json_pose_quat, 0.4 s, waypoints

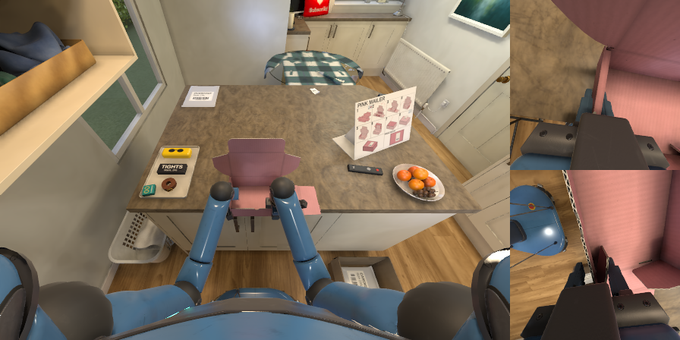R 446 -85 951, 12 0 -99, 99 -1 12, 42. L 534 114 938, 47 1 -88, 1 -100 0, 13. Base. Head 0 52. Camera 102 0 1663, 62 0 -78, 0 -100 0
{"right": {"position": [0.446, -0.085, 0.951], "rotation": [0.042, 0.708, 0.703, 0.045], "gripper": 0.042}, "left": {"position": [0.534, 0.114, 0.938], "rotation": [0.003, -0.970, -0.004, -0.243], "gripper": 0.013}, "base": [0.000, 0.000, 0.000], "head": [0.001, 0.900]}

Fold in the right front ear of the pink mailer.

{"right": {"position": [0.449, -0.079, 0.951], "rotation": [0.039, 0.706, 0.706, 0.047], "gripper": 0.008}, "left": {"position": [0.534, 0.113, 0.926], "rotation": [0.002, -0.970, -0.005, -0.241], "gripper": 0.000}}
